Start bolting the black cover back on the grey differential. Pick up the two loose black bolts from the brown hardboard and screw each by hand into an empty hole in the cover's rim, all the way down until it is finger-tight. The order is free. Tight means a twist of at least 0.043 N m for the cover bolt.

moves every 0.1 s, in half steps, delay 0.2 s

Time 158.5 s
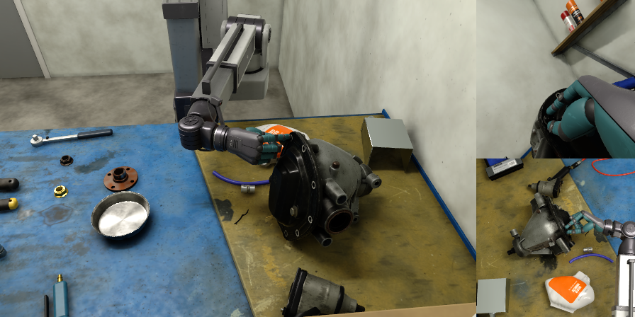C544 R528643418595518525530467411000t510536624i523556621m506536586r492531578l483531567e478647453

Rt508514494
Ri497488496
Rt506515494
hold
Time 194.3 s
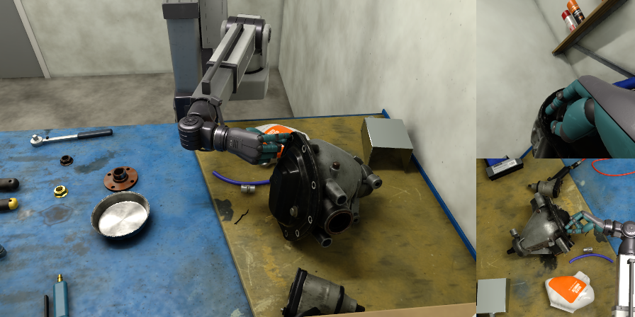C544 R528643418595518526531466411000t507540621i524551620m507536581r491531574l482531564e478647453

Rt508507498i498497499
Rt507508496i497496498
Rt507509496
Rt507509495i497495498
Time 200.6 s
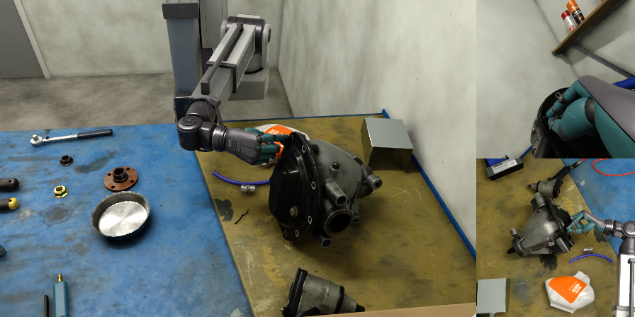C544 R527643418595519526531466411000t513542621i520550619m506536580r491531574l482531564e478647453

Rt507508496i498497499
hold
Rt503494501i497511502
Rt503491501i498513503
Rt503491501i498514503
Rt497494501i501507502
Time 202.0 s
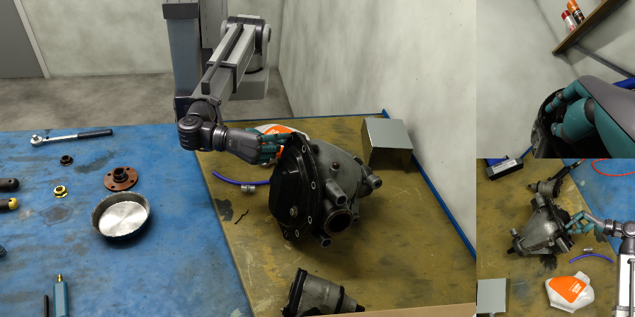C544 R527643418595518526531466411000t504538622i526554621m506536581r491531574l482531564e478647453

hold
Rt506506498i497497499
Rt506506497
Rt506507496i498498499
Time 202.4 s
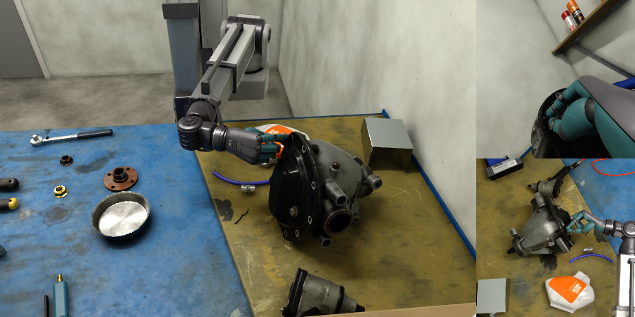C544 R527643418595519526531466411000t512542621i522549619m507536580r491531574l482531564e478647453

Ri497498499
Rt506507496
Ri498497499
Rt507508496
Rt504503498i500501500
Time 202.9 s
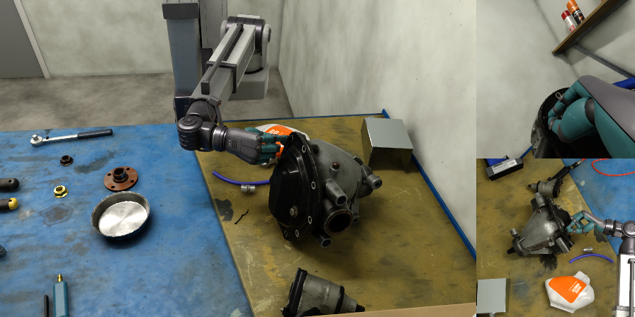C544 R527643418595518526531466411000t513541620i518550619m506536580r491531574l482531564e478647453

Rt503495501i498510503
Rt503490501i498515503
hold
Rt500494501
hold
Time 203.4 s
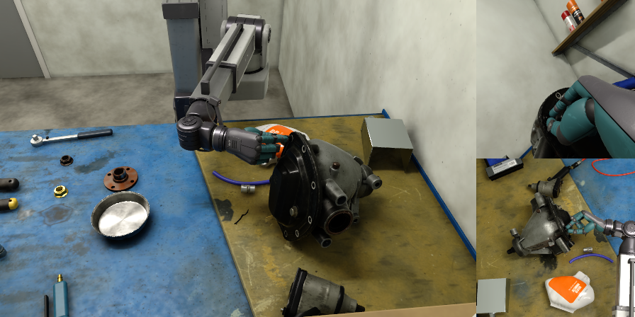C544 R527643418595518526531466411000t515535621i516561622m506535581r491531574l482531564e478647453

Rt499499500i501501500
Rt500501500i500499500
Rt500500501i499500500m500500502r500500502l500501502
Ri499500500m500501506r500501503l500500505
Rl500500505
R504498501t500504499m500501503r500500502l500501504
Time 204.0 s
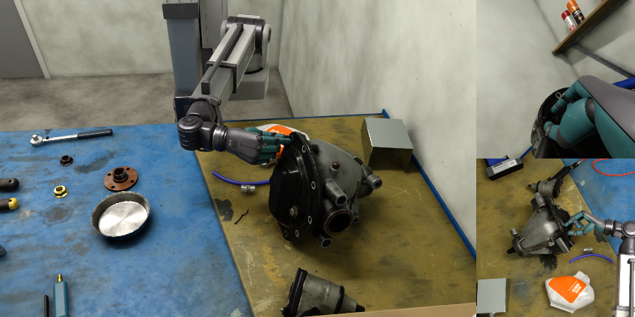C544 R527643418595518526531466411004t515531622i515565622m506535583r491531576l482532566e478647453

R507498501500502500500t500499500i500504501m500500501r500500501l500501503
R507498501i500501500l500501502
Rt500503499i500498500m500500499r500500499l500501500
Rt500499500i500498500m500500501r500500499l500501501
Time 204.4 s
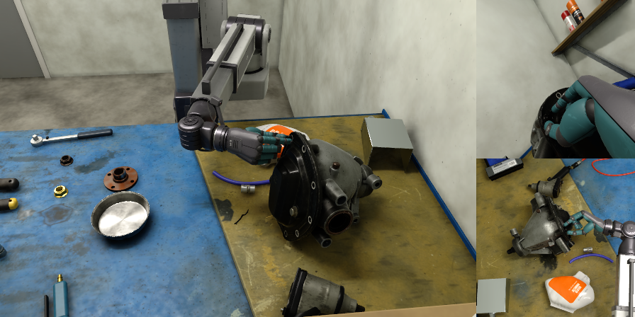C544 R528643418595518525530466411006t515531622i515567623m506536587r491532578l482532570e479647453

Rl500500501
Rm500500501
Rt500503500i500498500
Rt500505500i500495499
Rt500505500i501495499
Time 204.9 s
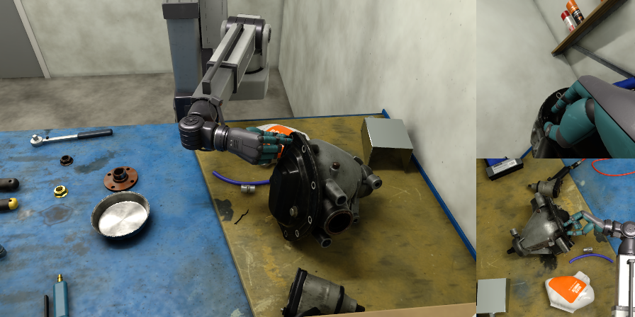C544 R528643418595518525530466411005t515531622i515565623m506536587r491532578l482532570e479647453

Rt500499500
Rt500499500i499502501
Rt500503499i499506501
Rt501508498i500501500m500499497r500499498l501500498
Rt501512496i501493498m500498496r500499496l502499496
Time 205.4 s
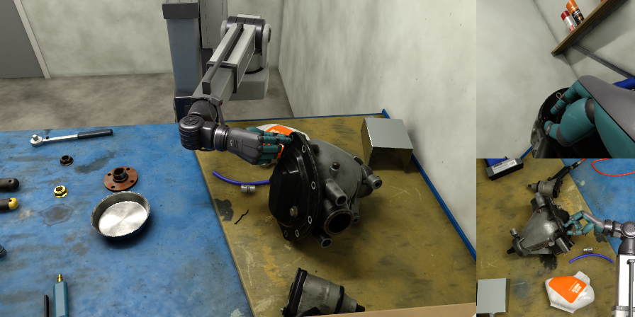C544 R528643418595518525530466411002t515533622i516563622m506536587r491532578l482532571e479647453

Rt501512496i501491498m500498496r500499496
Rt502512496i501493499m500498496r500499496l502499496
Rt502509497i501498500m500498496r500499496l501499496
Rt502507498i500499500m500498496r500499496
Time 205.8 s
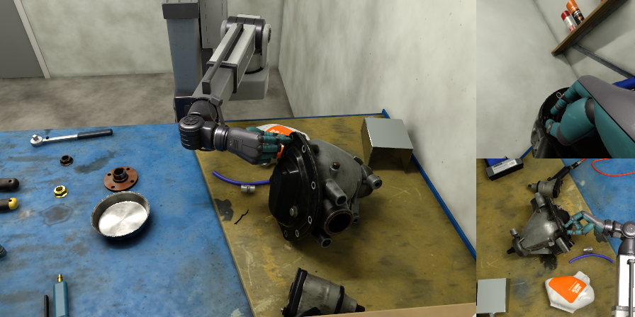C544 R528643418595518525530466411000t514536621i516560622m506534583r492531574l483531566e479647453

Rm500499496r500499496l501500498
Rr500499496l500501499
Rm500501498
Rr500500497
hold
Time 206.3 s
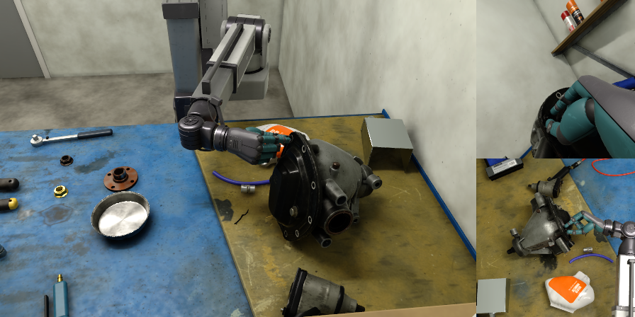C544 R528643418595518525530466411000t514536622i516560622m506533577r492529569l483531562e478647453

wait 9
Rt501506498i501494499m500501502r500500502l500500502
Rt500496500i500504501m500501504r500501503l500500503
Rt498495500i501505501m500501504r500501504l500501504
Rt495497500i505504501m500501504r500501504
Rt491502500i509499500m500501503r500501503l500501503
Rt489506500i510495499m500501503r500501503
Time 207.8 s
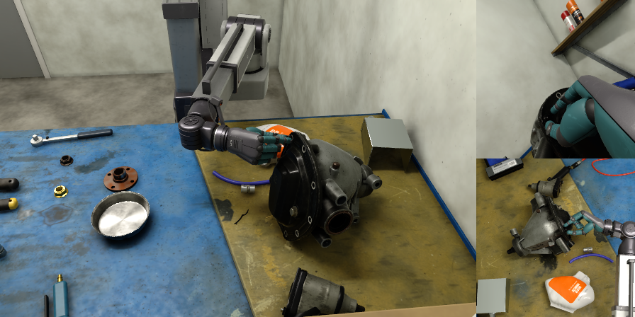C544 R528643418595518525530466411002t512532622i518564623m506534581r492530573l482532565e479647453

Rt493507500i507494499m500501503l500500502
Rt500508499i501493498r499500502
Rt507512498i495489497m500501502l500501502
Rt511515497i494488496r500500501
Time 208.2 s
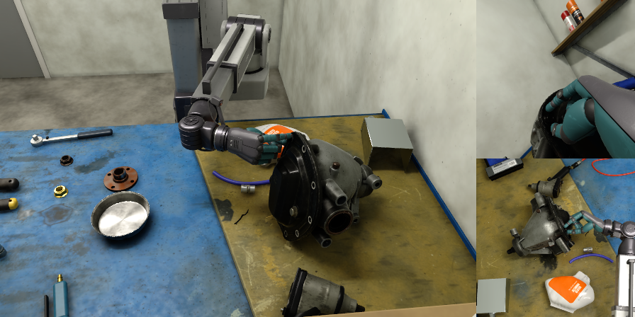C544 R528643418595518525530466411000t503536622i528557622m506536584r492531576l482532568e479647453

Rt511510498i496493498r500501501
R503500503
Ri498498499m499499501
Rt509510496i498497499r500500501
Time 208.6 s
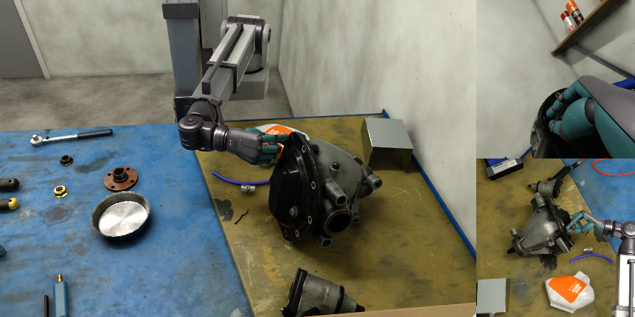C544 R528643418595518525530466411000t509539623i522550620m507538585r492532578l482533569e478647453

Ri497497498l500500501
Rt508511494i497496498m500500501
Rt508511494
Ri499494498
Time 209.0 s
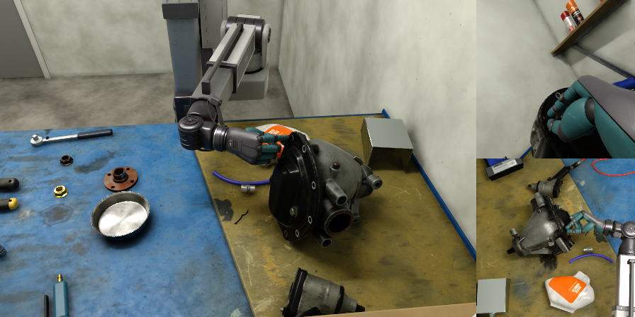C544 R528643418595518525530466411000t514540622i519553620m506537586r492532579l482533570e478647453

hold
Rt500493502i498508502
Rt500490502i498512503
Rt500489502m500500501
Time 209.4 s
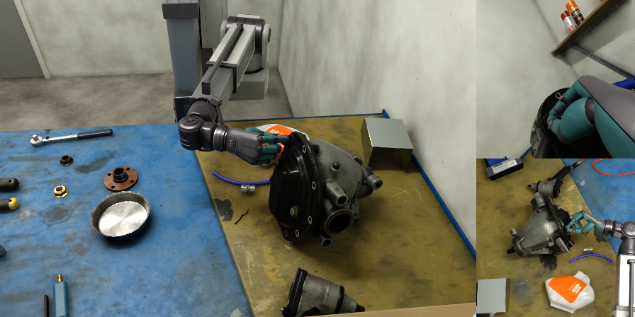C544 R528643418595518525530466411000t515542620i517553620m506538586r492532579l482533570e478647453

Rt496491502i502506502
Rt491498501i507500501
Rt488504500i511496499
R501498501t490507500i510494499
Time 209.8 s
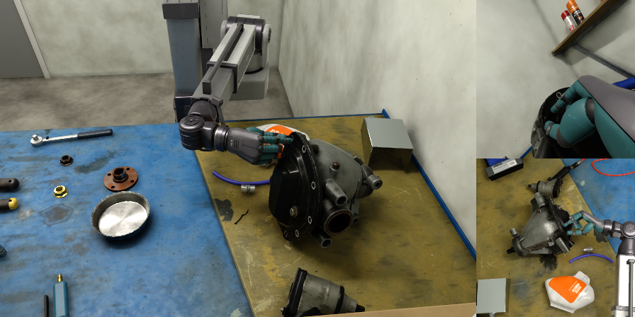C544 R528643418595518525530466411004t511532622i519564623m506538587r492532579l482533570e479647453

Rt497508500i504493499
Rt505510499i497491498
Rt510513497i494488496
Rt512510498i495492497
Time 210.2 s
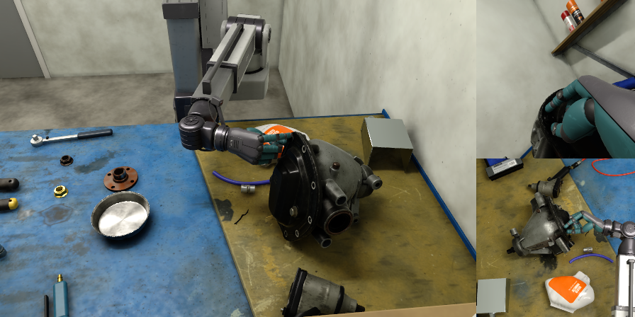C544 R528643418595518525530466411000t504538623i527556621m506538588r492532579l482533570e479647453

hold
Rt509509497
Rt508509496i498497499
Rt508510496
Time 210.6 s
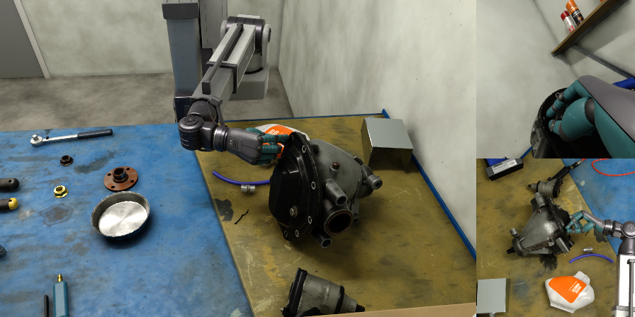C544 R528643418595518525530466411000t509539623i522551620m506539588r492532579l482533570e478647453

Rt509510495i497496498
hold
Ri498495498
Rt506508496
